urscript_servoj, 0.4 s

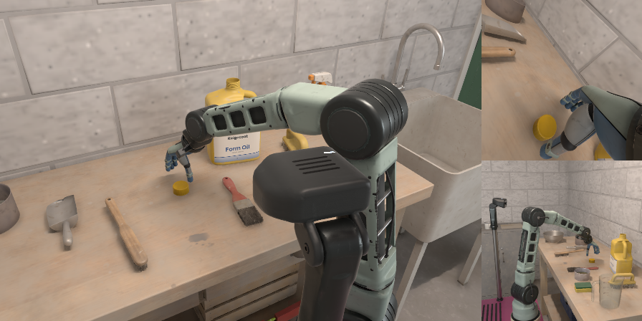R joints -32 5 -11 111 5 27 -5, 795 151 950, 0 1 -100, 93 38 0, 73, tips 13 -3 104, 18 82 106, 3 82 105, -10 83 102, -24 83 89. Camera -75 411 1560, 75 -39 -54, -46 -89 1
servoj([-0.5528, 0.0859, -0.1996, 1.9395, 0.0848, 0.4700, -0.0883])
rq_move(25)
set_thumb([0.013, -0.003, 0.104])
set_index([0.018, 0.082, 0.106])
set_middle([0.003, 0.082, 0.105])
set_ring([-0.010, 0.083, 0.102])
set_little([-0.024, 0.083, 0.089])

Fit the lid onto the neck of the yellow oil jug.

servoj([-0.5530, 0.0878, -0.1986, 1.9437, 0.0846, 0.4636, -0.0874])
rq_move(35)
set_thumb([0.013, 0.000, 0.104])
set_index([0.018, 0.080, 0.106])
set_middle([0.003, 0.079, 0.105])
set_ring([-0.010, 0.080, 0.102])
